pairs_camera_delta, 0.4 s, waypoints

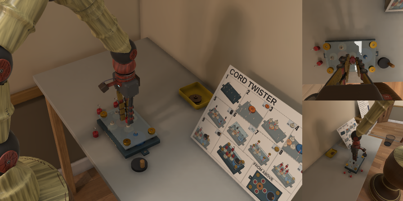R -82 58 1419, 1 77 64, 54 53 -65, 19. Base. Camera 1034, -1 -77 -64

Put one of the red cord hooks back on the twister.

position x=+0 y=+5 z=+3 grip=-19 | base forward=+0 left=+0 turn_left=+0.0
